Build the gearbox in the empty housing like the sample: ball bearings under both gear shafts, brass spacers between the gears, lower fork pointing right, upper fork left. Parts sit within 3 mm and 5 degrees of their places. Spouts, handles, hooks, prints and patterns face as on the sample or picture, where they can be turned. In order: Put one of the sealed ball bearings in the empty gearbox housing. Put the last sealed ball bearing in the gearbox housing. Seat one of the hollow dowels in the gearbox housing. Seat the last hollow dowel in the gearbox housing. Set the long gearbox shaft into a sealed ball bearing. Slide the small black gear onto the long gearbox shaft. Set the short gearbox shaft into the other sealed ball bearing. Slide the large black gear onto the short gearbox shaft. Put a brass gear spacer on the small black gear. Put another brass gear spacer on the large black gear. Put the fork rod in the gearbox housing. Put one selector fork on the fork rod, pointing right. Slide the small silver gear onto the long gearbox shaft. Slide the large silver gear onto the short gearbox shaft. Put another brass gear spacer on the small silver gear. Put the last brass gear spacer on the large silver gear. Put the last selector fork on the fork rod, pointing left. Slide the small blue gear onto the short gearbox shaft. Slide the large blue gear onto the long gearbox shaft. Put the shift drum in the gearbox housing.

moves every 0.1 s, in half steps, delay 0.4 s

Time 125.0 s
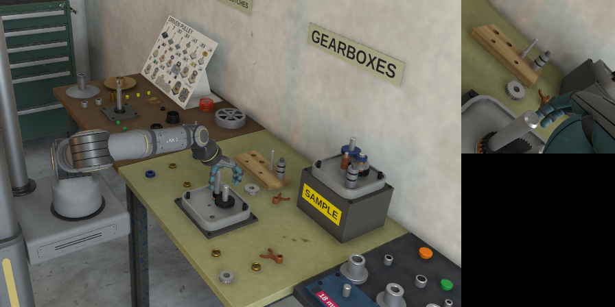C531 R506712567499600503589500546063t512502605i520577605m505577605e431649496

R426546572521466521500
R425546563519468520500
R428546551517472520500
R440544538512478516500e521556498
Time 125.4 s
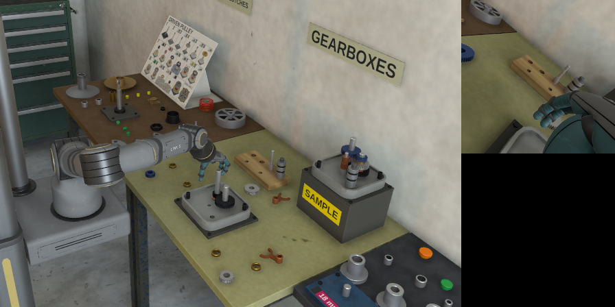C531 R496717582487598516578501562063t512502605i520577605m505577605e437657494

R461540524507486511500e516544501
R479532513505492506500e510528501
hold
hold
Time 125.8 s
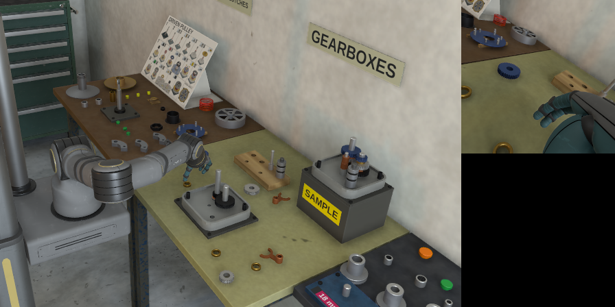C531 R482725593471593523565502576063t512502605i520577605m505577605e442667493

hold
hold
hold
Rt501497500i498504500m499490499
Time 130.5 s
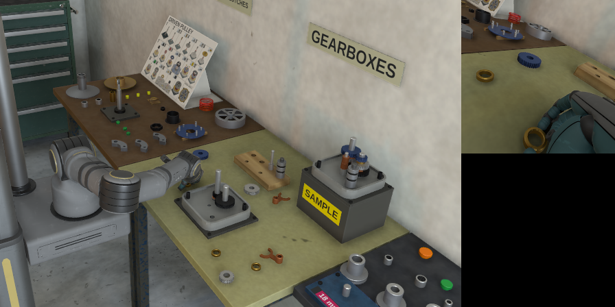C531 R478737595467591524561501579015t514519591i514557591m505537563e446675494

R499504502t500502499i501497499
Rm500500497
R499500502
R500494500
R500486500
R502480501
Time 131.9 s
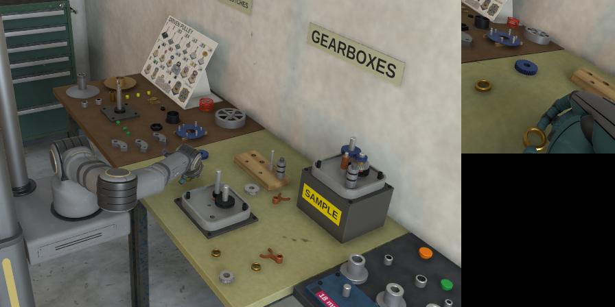C531 R478731595467591524561502579013t515521590i515555591m505537558e444673493

R577428433e502504501
R582438429e509506505
R577448431e512504508
R570458440e515502511
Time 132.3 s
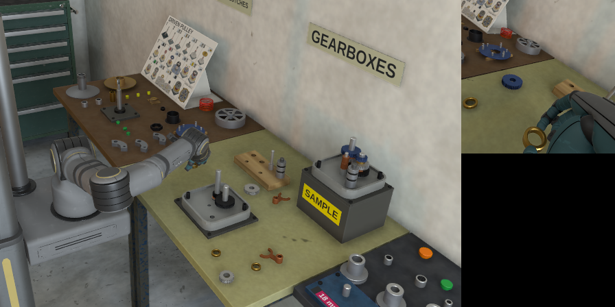C531 R484714589467591524561502579013t515521590i515555591m505537558e441672491

R556476452
R539498468
R522512482
hold
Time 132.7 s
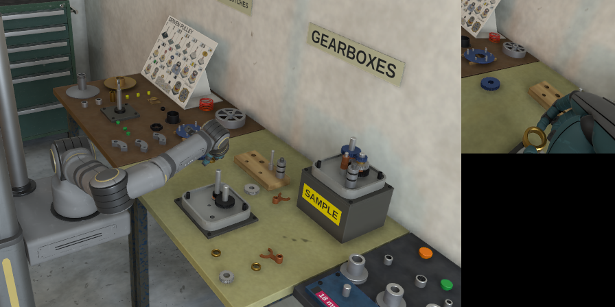C531 R498702577467591524561502579013t515521590i515555591m505537558e442673492

hold
R500500500
hold
hold
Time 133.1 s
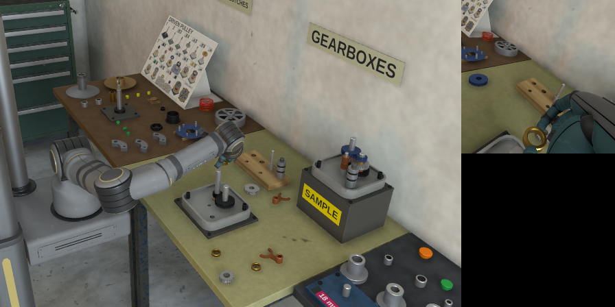C531 R506700570467591524561502579013t515521590i515555591m505537558e444673493

R486502504501500498500
R473506506
R474512505502500499500
R484516504
R496520501
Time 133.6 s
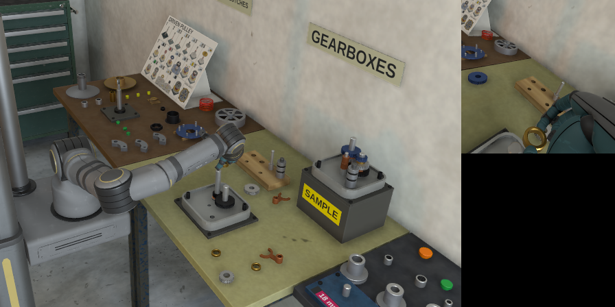C531 R506701570467591524561502579013t515521590i515555591m505537558e444673493

R499520502500500500500
R500518500
R502518501
R502522501
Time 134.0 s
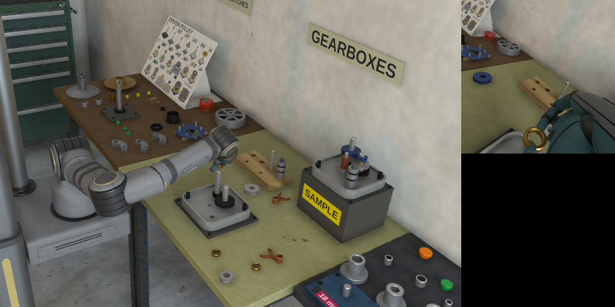C531 R502703571468591525561500579013t515521590i515555591m505537558e442674491

R502530501e502520499
R500544500
R500554500
R501560498
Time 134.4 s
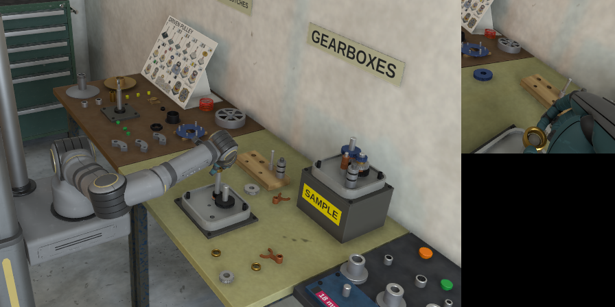C531 R502706571468591525561500579013t515521590i515555591m505537558e441675490

R502560501
R502552499
R502544501
R500532500
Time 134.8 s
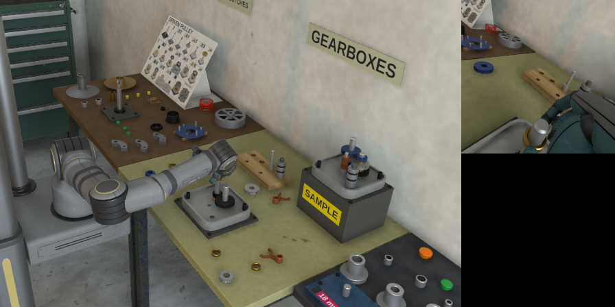C531 R502714571468591525561500579012t515521590i515555591m505537558e441679490

R500524500
hold
hold
hold
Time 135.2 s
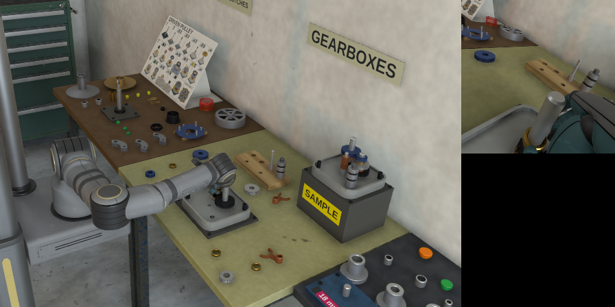C531 R502723570468591525561500579012t515521590i515555591m505537558e441682490

Rt500501500i500498499m500500499
Rt500501500i500499500
Rt500499500i500501500m500500501
Rt500498500i500501500m500500501
Rt500497500i500502500
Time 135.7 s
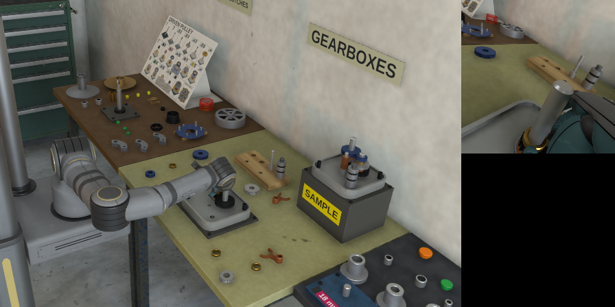C531 R502725570468591525561500579012t515521590i515555591m505537558e441683490

Rt500497500i500502500
Rt499495500i499506500
Rt499497500m500500502
Rm500500503
Ri499502500
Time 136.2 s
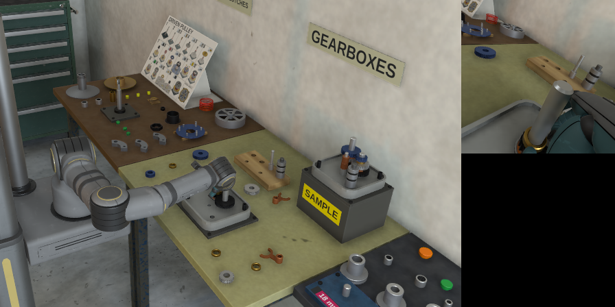C531 R502725570468591525561500579015t515519590i515557591m505537559e441683490

Rm500500502
R502486501
R502470501e500494500
R500444500e498482499
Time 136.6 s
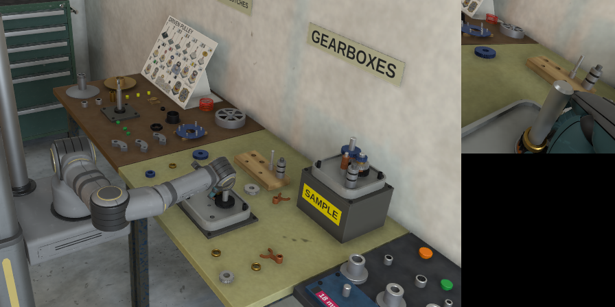C531 R502725570468591525561500579022t514515590i514563592m505537561e441683490

R499424502e501474502
R499406502e503462505
R498400506e504458507
R489418515500498500500e504464507
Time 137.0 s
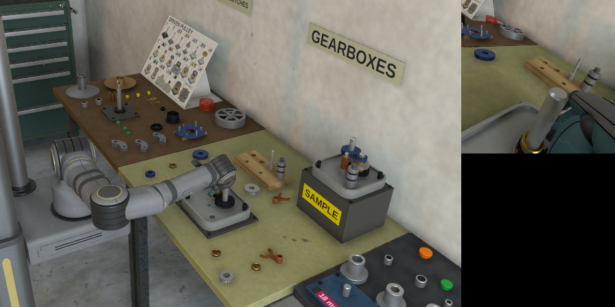C531 R503722570468591525561500579022t514515590i513564592m505537562e441683490

R478444533500494500500e506474508
R460482555500490500500e510486509
R448512574499488502500e517494513
R436536587499488502500e519500514
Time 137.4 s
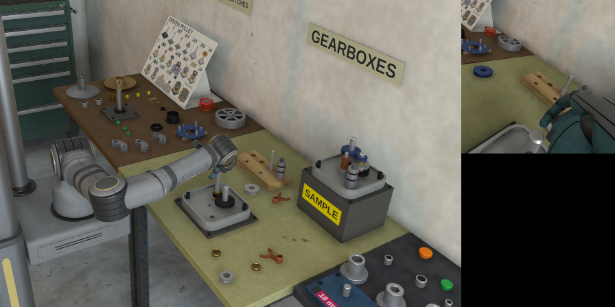C531 R502706571468591524561500579022t514515590i513564592m505537562e441677490

R432546594499488502500
R429550596500490500500
R429552598500490500500
R429552596500492500500e535486536
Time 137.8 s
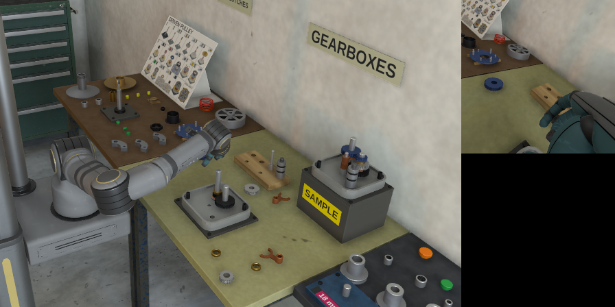C531 R495704580466591522557501582022t514515590i513564592m505537562e443673492

R429552598499492502500e544490547
R429550596499494502500
R432550592500494500500
R440548582
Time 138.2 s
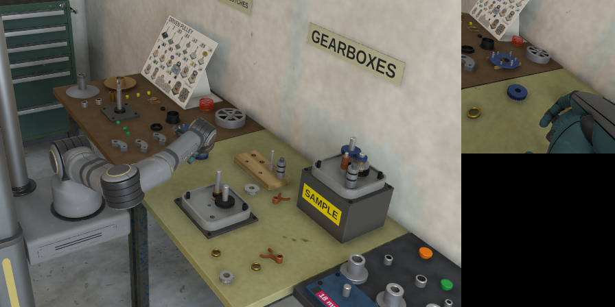C531 R482712597465591519551501586022t514515590i513564592m505537562e447672496

R448546570
R465542548502498501500
R479536529e518500530
R492524512e511508514
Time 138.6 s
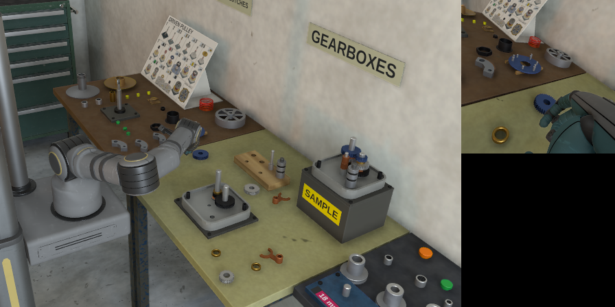C531 R470722614463591517547502588022t514515590i513564592m505537562e455669505

hold
R500502500
hold
hold
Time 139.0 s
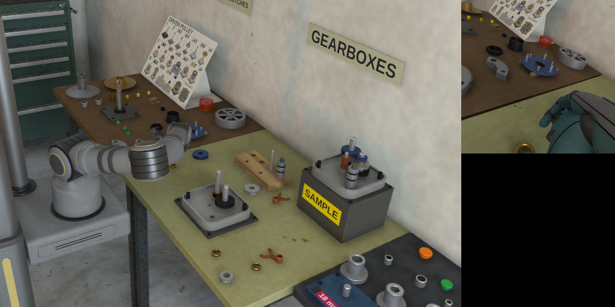C531 R464729622463591517546502589022t514515590i513564592m505537562e460665514

hold
R500512500
R498524499
R498534499
R500530500
R501526498
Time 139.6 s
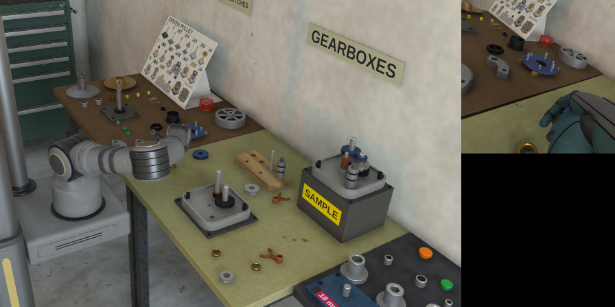C531 R464730622463591518546502589022t514515590i513564592m505537562e461666515

R502520501
R500514500
R502508501
R500506500
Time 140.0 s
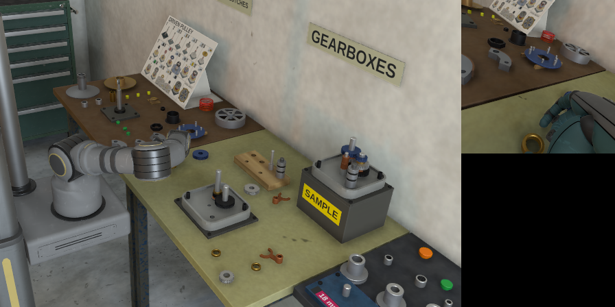C531 R463735622463591518546502589022t514515590i513564592m505537562e461666516

hold
hold
hold
Rt500505500i500496501
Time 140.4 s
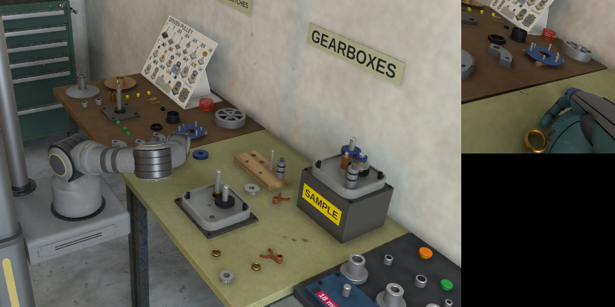C531 R463737622463591518546501589022t514515590i514563591m505537562e462667517

hold
Ri500496501
Ri500496501
R501504498i500496501
Rt500502501i500496501
Rt500503500i500496500
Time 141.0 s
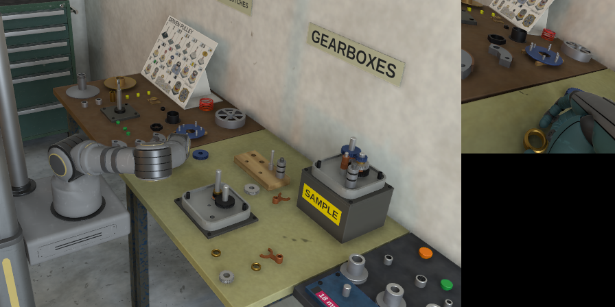C531 R463737622463591518546501589018t514518590i514561591m505537562e462667517

Rt499500500i500499500
Rt499501499m500500498
Ri500498499m500500497
Rt500502500i500498500
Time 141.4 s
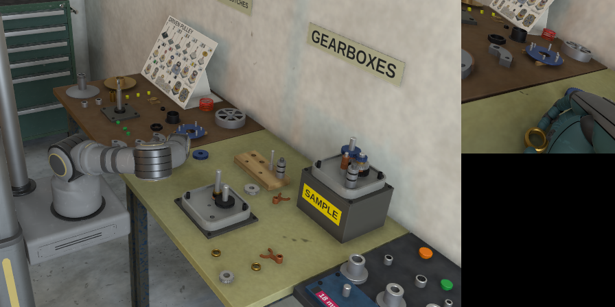C531 R463737622463591518546501589014t514520590i514556591m505537562e462667517

Rm500500497
R500500500
R500494500
R501488498
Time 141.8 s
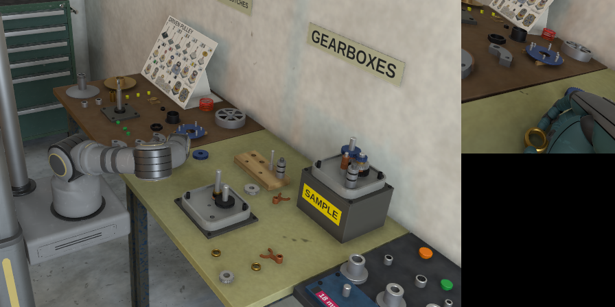C531 R463737622463591518546501589013t514521590i514556591m505537561e462667517

R501480498
R504470495500502500500e492494491
R506458493500504500500e488490484
R513442483500510500500e478482475
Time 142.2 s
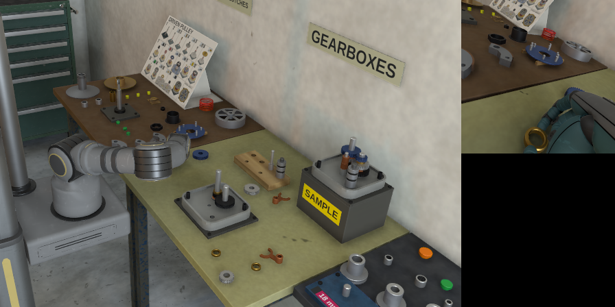C531 R463737622463591518546502589012t515521591i514556591m505537558e462667517

R522424469500516500500e465472462
R534414450500526500500e449466447
R546414432500532500500e436468435
R558422419500538500500e428474432
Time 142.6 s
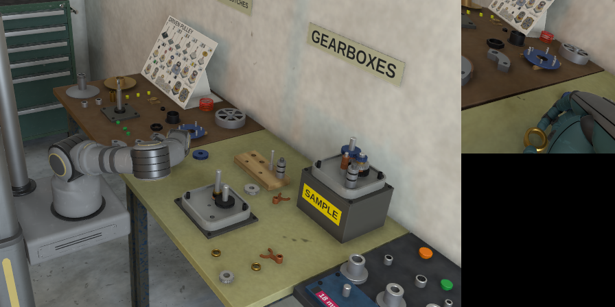C531 R464733622463591518547502588013t515521591i514556592m505537558e461666515

R565434409500540500500e424482433
R569444402500542500500e426492440
R572456399500540500500e429498445
R573462397500536500500
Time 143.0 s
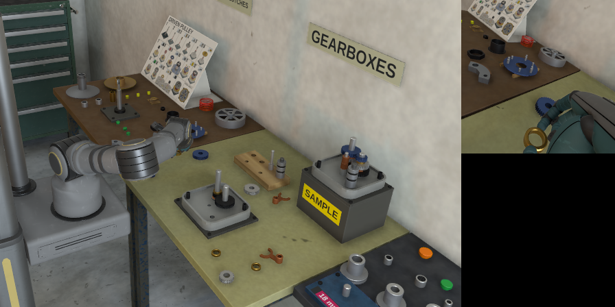C531 R469719614466591523559501581013t515521591i514556592m505537558e453660506

R575466397500532500500
R575468397500530500500
R575470397500526500500e464516474
R575474395500522500500e473522479
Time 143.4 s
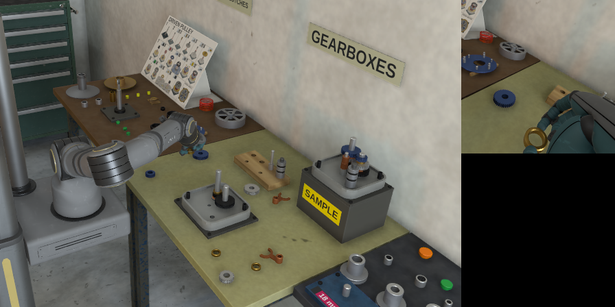C531 R481708598473591531577501564013t515521591i514556592m505537558e440658495

R577482396500518500500e484526483
R571500404498516499500e491526487
R560522420498512499500
R542540444
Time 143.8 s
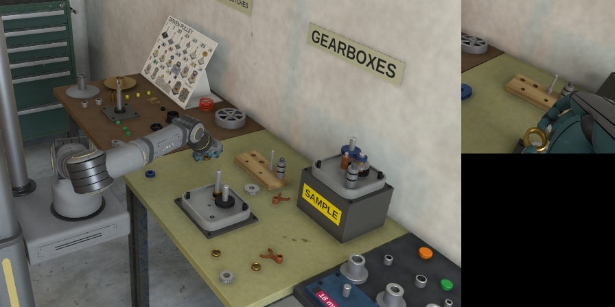C531 R494702580480591535588501548013t515521591i514556592m505537558e430660489

R527546466
R512536487
R505520497
hold
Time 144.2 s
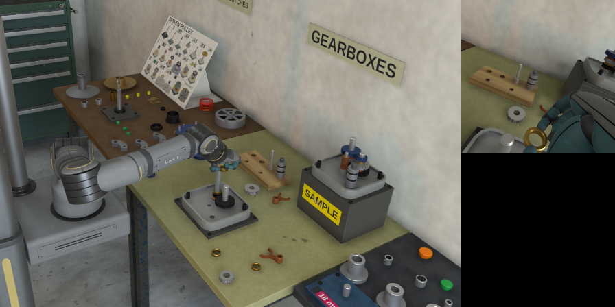C531 R507701562483591537592501539013t515521591i514556592m505537558e428665486

hold
hold
R493502517502500501500
R487506528502500499500
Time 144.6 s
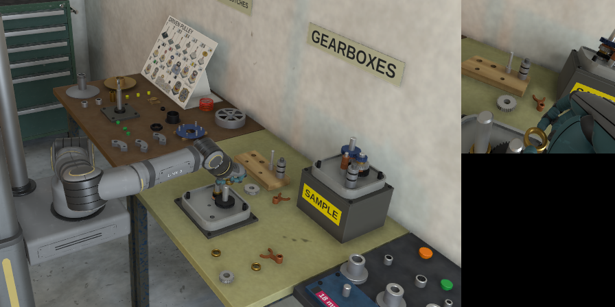C531 R510708558484591537592501538013t515521591i514556592m505537558e429668486

R487512528
R493516515
R499518504
R500518500
R500518500
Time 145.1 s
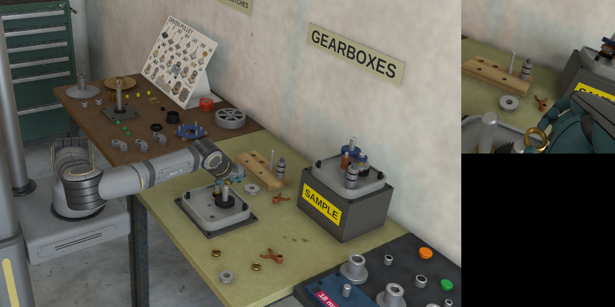C531 R509708560484591538592501538013t515521591i514556592m505537558e429667486

R500516500
R502520501
R502526501e501514496
R501536502e505518497
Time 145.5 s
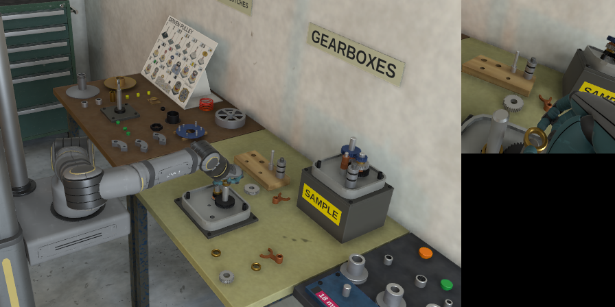C531 R508711562484591538592500538013t515521591i514556592m505537558e429667486

R499544502
R500544500
R500540500
R502530501t499501499i501497499
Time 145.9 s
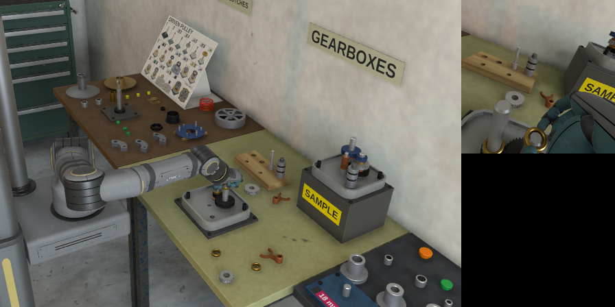C531 R508715562484591538592500538013t515521591i514556592m505537558e429668485

R502522501
R502512501
hold
hold
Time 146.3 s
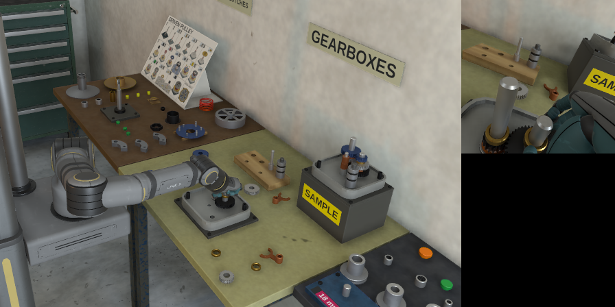C531 R508722562484591538592500538013t515521591i514556592m505537558e430671485

Ri500498499
Ri500499500
Rt500499500i500501500
Rt500498500i500501500
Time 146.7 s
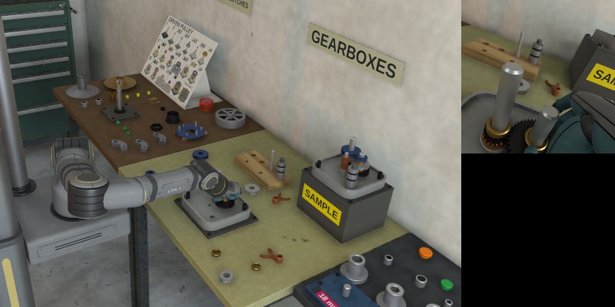C531 R508725562484591538592500538012t514521590i515556592m505537558e430672485

Rt500497500i500502500
Rt500497500i500503500
hold
Rt499498500i499503500
R500498500
R500488500
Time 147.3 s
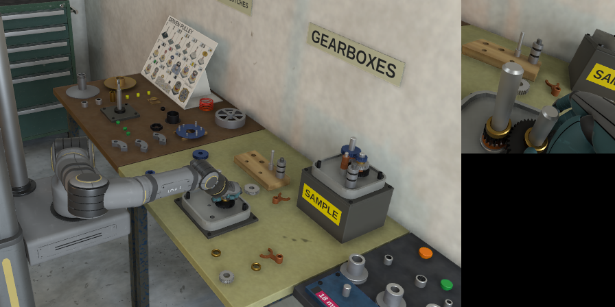C531 R508725562484591538592500538015t514519590i515557592m505537558e430672485

R500470500i500501500
R501446502t500501500m500500502
R501424502m500500503e495480503
R507406511498500499500m500500504e502470509
R515398521492500498500e515458519
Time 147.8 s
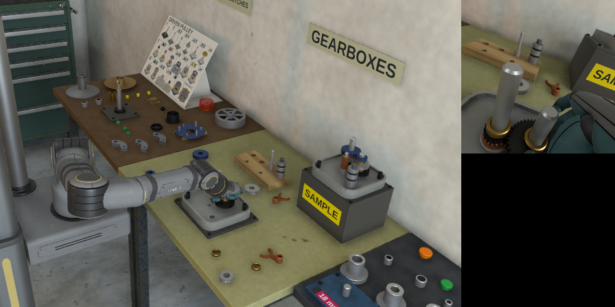C531 R508725562484591538592500538019t513517590i514561591m505537558e430672485

R533410550483500495500
R550432576476500491500m500500501
R564462599472500487500
R570482609472500487500e588444604
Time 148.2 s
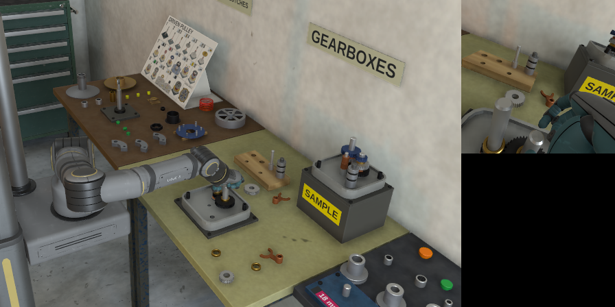C531 R509713562485591538592500538019t513518590i514561591m505536560e429668486

R571498609472500487500e587462612
R573504610474500488500e584480617
R574508608476502489500e576494621
R574510608480502490500e571510626
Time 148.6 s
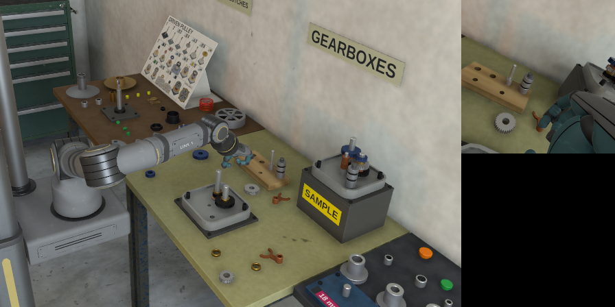C531 R516700573488596526592501538018t513518590i514561591m505536562e439656496

R574510608484500491500e563524630
R573512605488500492500e554538631
R565514595489500495500
R555520579
